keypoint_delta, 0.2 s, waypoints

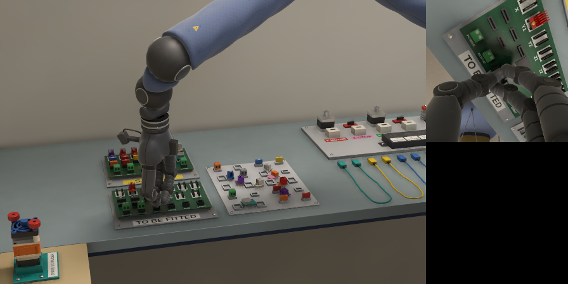R -129 730 1417, -2 99 12, 33 -11 94, 0, tips 0 -10 175, 15 15 179, -15 -1 173. Base. Camera 774, 0 39 92, 100 1 0

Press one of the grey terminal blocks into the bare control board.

R501505499t500526486i500466482m500487493 B500500500
